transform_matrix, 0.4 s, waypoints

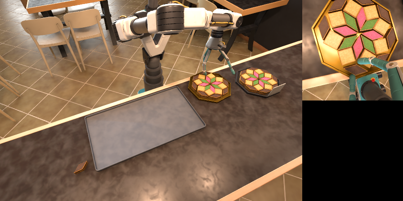R 386 165 35, 21 -19 -96, -67 -74 0, 113, tips 0 -138 177, 17 10 199, -27 15 200. Base. Camera 950 -452 721, -59 26 -77, 44 90 -4
matrix: 0.708 -0.673 0.213 0.386 -0.645 -0.740 -0.192 0.165 0.287 -0.002 -0.958 0.035; gripper: 0.113; thumb: 0.000 -0.138 0.177; index: 0.017 0.010 0.199; middle: -0.027 0.015 0.200
base: 0.000 0.000 0.000

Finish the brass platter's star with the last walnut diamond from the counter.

matrix: 0.708 -0.673 0.214 0.388 -0.645 -0.740 -0.191 0.163 0.287 -0.003 -0.958 0.035; thumb: 0.000 -0.137 0.178
